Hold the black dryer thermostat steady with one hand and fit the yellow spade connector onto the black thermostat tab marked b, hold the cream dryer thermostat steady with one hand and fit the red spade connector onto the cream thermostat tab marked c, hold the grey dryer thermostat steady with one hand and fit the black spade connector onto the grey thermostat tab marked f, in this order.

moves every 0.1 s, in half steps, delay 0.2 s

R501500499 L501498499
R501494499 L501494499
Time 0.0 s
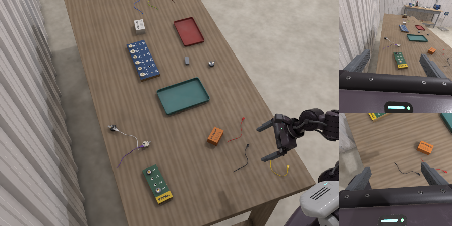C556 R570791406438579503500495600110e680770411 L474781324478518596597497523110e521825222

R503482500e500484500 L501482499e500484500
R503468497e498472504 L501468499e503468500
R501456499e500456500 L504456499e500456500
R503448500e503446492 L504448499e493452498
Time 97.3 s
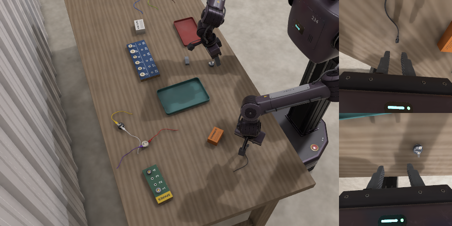C556 R541822539529596504468506595050e555729599 L570831434517594529414500550024e628735429

R491554532506506497500e488532487 L503516500
R498544513e488534490 L503512503
R501524504500500500500e492524491
hold
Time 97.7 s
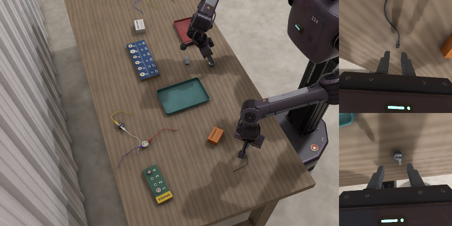C556 R537833551536593509476500597050e554733598 L570836434517594529414500551024e627738429

L503498500
hold
hold
hold
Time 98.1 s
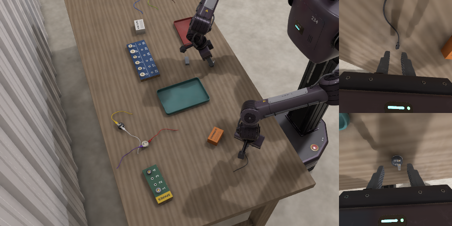C556 R537836551537593509476500597050e553736598 L570837434517594529414500550024e627739429

R501500499 L503498500
R501500499 L501498499
hold
hold
hold
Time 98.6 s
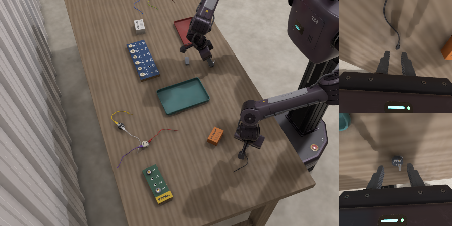C556 R536836551537593509476500597050e553736598 L570837434517594529414500550024e627739429

R511510509 L505510512
R519522512 L505524520e493526498
R516530512500502500500 L505530517e489534500
R511532509 L504530513500502500500
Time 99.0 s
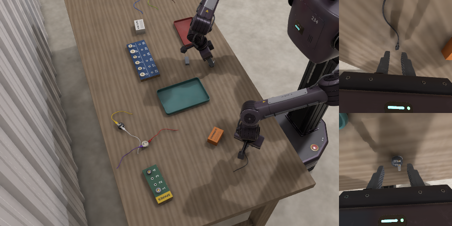C556 R538838552537593509476500597050e553736599 L570838435517594529414500551024e627739429

R507526505 L503526506
R504518502 L503518503500500500500
L503508500
hold
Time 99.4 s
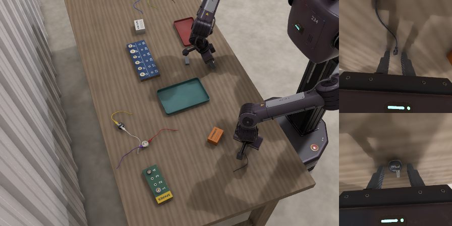C556 R540844553537593509477500597050e552740600 L570845437518594529414500551024e626744428

R501498501
hold
R501500501501500501460 L504500502500500500476
R503500500501500501460
R503498500500500500460
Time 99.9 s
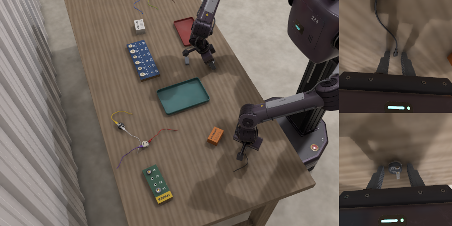C556 R540845553537593509477500597050e552740600 L570845437517594529414500551024e626745428

R503498500500500500460
R501498501500500500470
hold
hold
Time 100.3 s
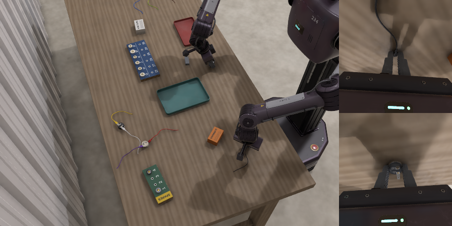C556 R540845553536593509477499597028e552740600 L570845437517594529414500551010e626745428

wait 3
R501488501500502500500 L501470504
R501480501499504499500 L501440507
R504480502496508498500 L496416517501504501500
R504484502494514497500 L496410531504508504500
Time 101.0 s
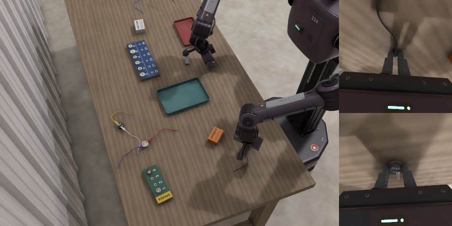C556 R539844553537593509477499597028e552740600 L570843437518594529414500551010e627744428

R503488500495518494500 L491416549512520513500
R501488499495518491500 L487428560519532521500
R503490497495520491500 L484446569520538525500
R503490500493522493500 L483460573519538526500
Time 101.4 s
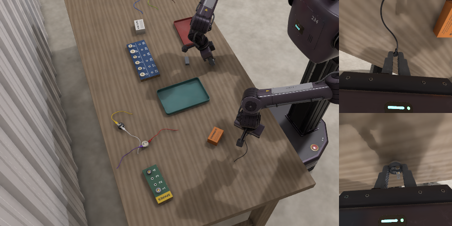C556 R540841553540592502487503599028e553740605 L569825444515594532419493558010e631735427

R503490500492520491500 L482468576519538526500
R503490500493520490500 L484474577519536529500e506498497
R503492500496520490500 L485482579517536530500
R503490497496520490500 L482484578516536532500
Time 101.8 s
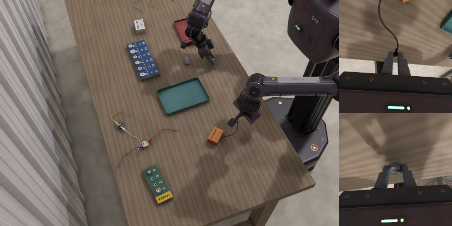C556 R540838553545589491503509600028e554742610 L565815459508590542442470576010e634733426

R503490497495520488500 L482488578514534533500
R503492500495520488500 L482490578515534535500
R503492500495520488500 L481492580514534536500
R501492499495520488500 L481494580511532536500
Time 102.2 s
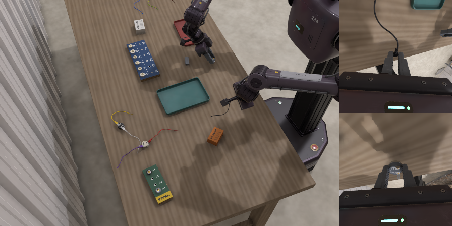C556 R540837552550584481519511598028e555744615 L560812477500586551475450583010e635734425

R501492499495518488500 L482496581511532536500
R503492497495518488500 L482498581511530539500
R504492499496518487500 L482498578510530540500
R503490497496518487500 L482500578508530539500e474510513
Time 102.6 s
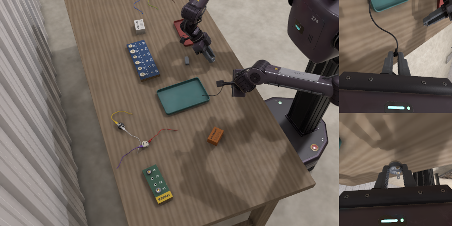C556 R540835552554579470534512593028e556747619 L556811495492580560511441580010e633737425

R503490497495518486500 L482500578507528540500
R503492500496518484500 L482502578507528543500
R501492499496518484500 L482504576507526543500
R503494497496516484500 L482506576504524543500
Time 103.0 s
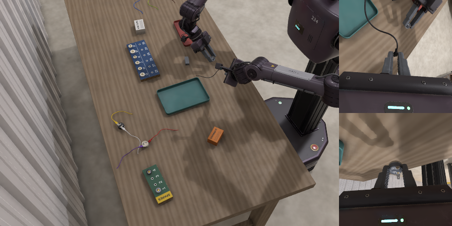C556 R540834552557572460548511587028e557750623 L551811513483572568546445570010e628740428

R503492497498516486500 L482508576502524544500
R503492497498514486500 L484508574502524544500
R503494497496512487500 L484512571502522544500
R503496497498512489500 L484518569501520545500e462524535
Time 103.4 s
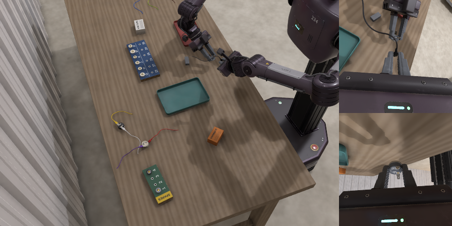C556 R540832551559564450560506580028e558753625 L546812530476563574575463556010e621745432

R503496497498510491500 L484528563500516538500
R504494499499508493500 L488534555500512530500
R504496499499506493500 L493538536501506516500
L496534520
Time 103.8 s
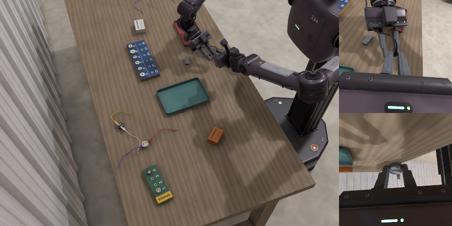C556 R540831551560557444567502574028e559756627 L542816546469553579590490542010e613750439

L501518507
R503498497500500500500 L503504500
hold
hold
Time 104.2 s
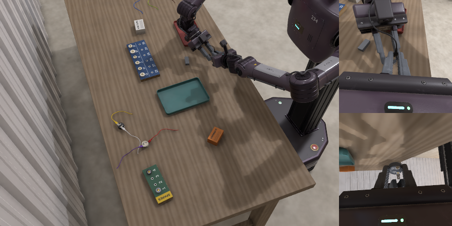C556 R540831551560555442569500572028e559757628 L541823552468551580592496540010e609755444

hold
hold
R504498499
R506498497 L502498496
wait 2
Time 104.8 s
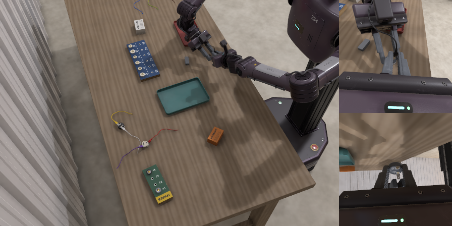C556 R540831551560555442569500572028e559757628 L541823552468551580592496540010e609755444

hold
L503504500498502504500
L503508503497502506500
L503506503
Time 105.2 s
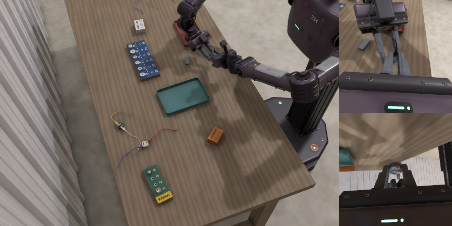C556 R540831551560555442569500572028e559757628 L541823551468551580592496540010e609755444

L503502500
R503496497 L503504497
L504506496
R503494497 L506508497499500499500
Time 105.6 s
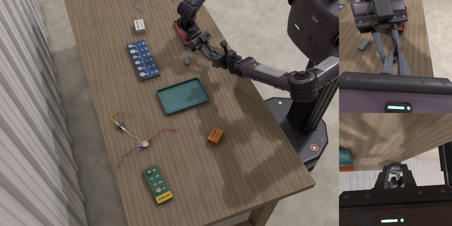C556 R540831551560555442569500572028e559757628 L541825552467552579592498539010e609756444

R503492497499500499500 L504510499
R501490499 L504514499496500498500
R502488496496500498500 L504516496
L506518495
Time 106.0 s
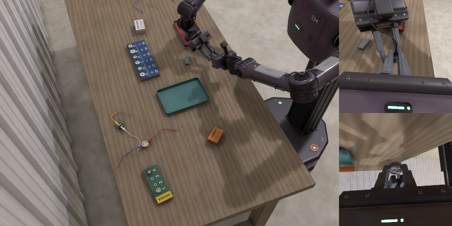C556 R540831551560555442569500572028e559757628 L541826552467551579592499539010e609756444

L507520496
R503486497
L506520497
L506520497493500495500
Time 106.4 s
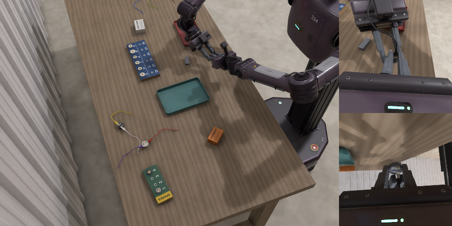C556 R540831550560555442569501572028e559757628 L540826551467551579592499539010e609757444

hold
hold
hold
R503490497 L506514497496500498500
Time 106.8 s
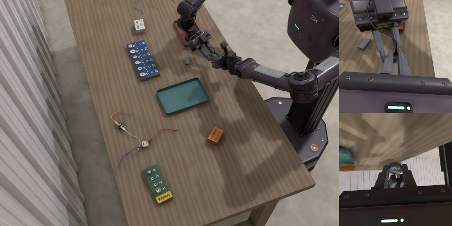C556 R540831551560555442569501572028e559757628 L540826551467551579592499539010e609756444

R503494497499500499500 L504508499497500500500
R503496500 L503504500500500500500
R504498502501500499500 L504500502
hold
hold
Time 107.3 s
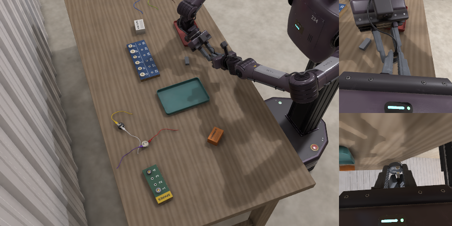C556 R540831550560555442569501572028e559757628 L540825551466551579592500539010e609756444

L503500500500500500510
L503500500500500500508
hold
hold
hold
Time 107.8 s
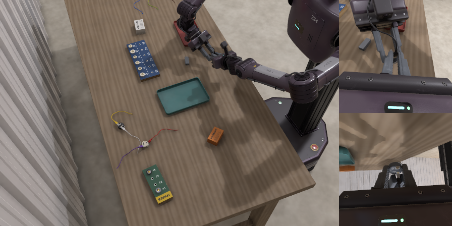C556 R540831550560555442569500572028e559757628 L540825551466551579592499539010e609756444

hold
hold
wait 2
R503500500501500504500 L504498499496498498500
R504504499501496507500 L506498497493494498500
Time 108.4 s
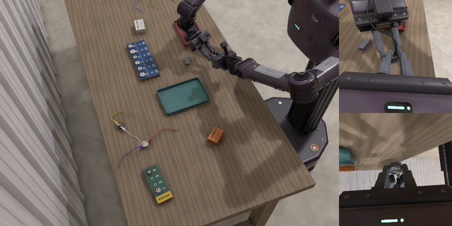C556 R540831550560555442569500572028e559757628 L540826552466551579592499539018e609757444

R504506499502494509500 L507498496490490498500
R504508499505492512500 L509500495489488497500
R504508499508488515500 L509502498489484497500
R506508500508486517500 L509504498489480500500
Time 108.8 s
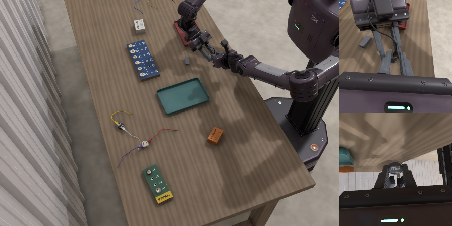C556 R540832551559558444568502574028e559756628 L541826551464555575590500543018e609754444

R506510500508484517500 L510504499489478500500e492488512
R504510502509482519500 L510504499492474500500e489488518
R504510502510482520500e490478477 L508508500494472500500e489498521
R503510503510480520500 L510510499494472500500e486504521
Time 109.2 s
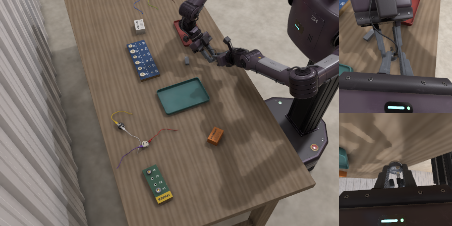C556 R540834551557568453559506581028e558754625 L542827551455562564583503556018e608751446

R501510501509480519500 L510506502494472500500e486510521
R503510503509482516500 L510508502496472498500e486510523
R504508502509482516500 L508508503499472496500
R503508503509480516500 L506510503499472496500
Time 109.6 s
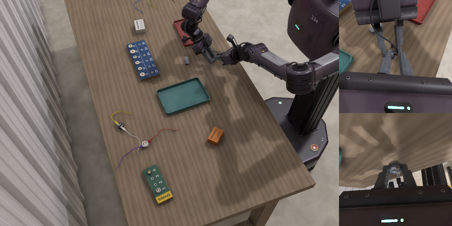C556 R540837551552579467545507589028e556749621 L544829551443565550569505572018e605751450

R501508501511480515500 L506510503499470496500
R501508501511482515500 L507510502499470493500
R503508503509484513500 L506508503500472492500
R503508503508484512500 L504508504502474490500
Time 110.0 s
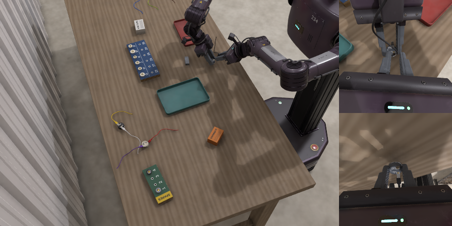C556 R540839552546586480531505595028e555746617 L545831552435567536552504586018e602755456

R501508501508484509500 L503508503502474487500
R501508501507486507500 L503510500501476486500
R503508500505492506500 L503512500498480483500
R504508499503496503500 L503510503495484480500
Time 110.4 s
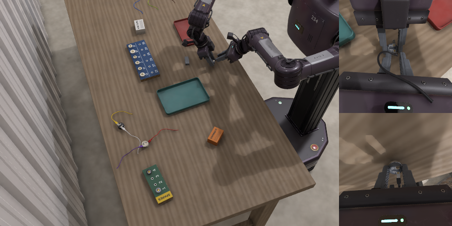C556 R540842553540591492518501598028e554744612 L545833553435572523533499594018e599760464

R503508500501498501500 L504508502494486478500
R503506500 L503506500495488480500
R504504499 L501506499496492484500
R503502497 L501504499495494488500
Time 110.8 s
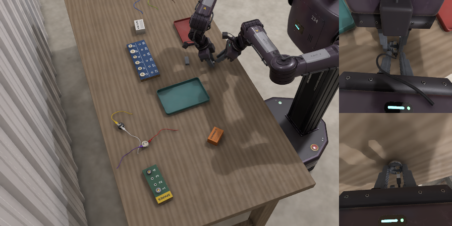C556 R540844553538592496514499599028e553744610 L545836553444582513520498598018e597763472

R503502497 L503502497496494490500
L504502499499496493500
R503500500 L503500500
hold
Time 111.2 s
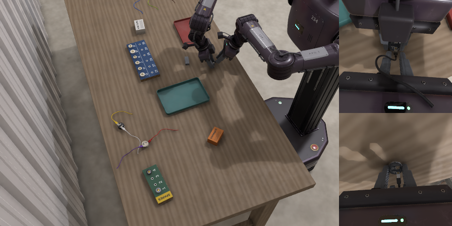C556 R540845553538592496514499599028e553745610 L545837553452588507514499599018e596763477

L501498499
hold
L501498499499500499482
L500498500496502498500
L500496500496502498500
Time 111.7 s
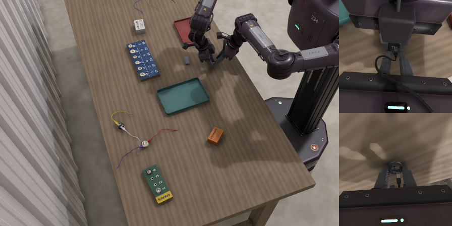C556 R540845553538592496514499599028e553745610 L545838553453588507514499599018e596763478

hold
hold
L501498499
hold
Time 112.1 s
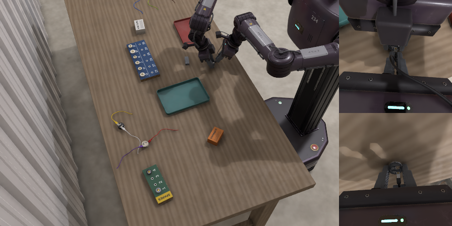C556 R540845553538592496514499599028e553745610 L545837553455589505514501599004e595763479

hold
hold
R504502502 L500502497499500501500
R506502500 L499504496
R507504502 L499508496
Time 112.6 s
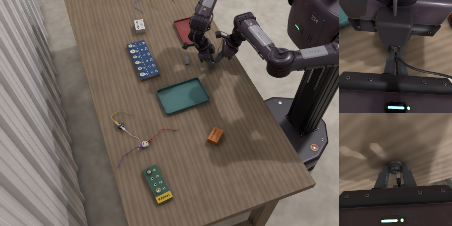C556 R540845553538592496514499599028e553745610 L545837553455589506514501599004e595763479

R507504502501498499500 L497510494497498500500
L496512493
R510504502
hold
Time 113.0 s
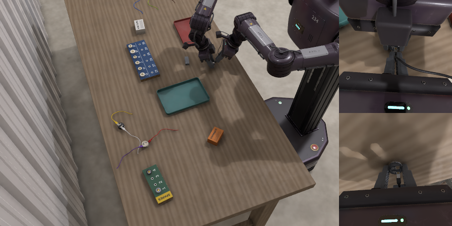C556 R540845553537593496514499599028e553745610 L545838553454589505514502599004e595763480

hold
L493514493497500497500
R510506502502500496500 L492518491497500494500
L492520491497498494500
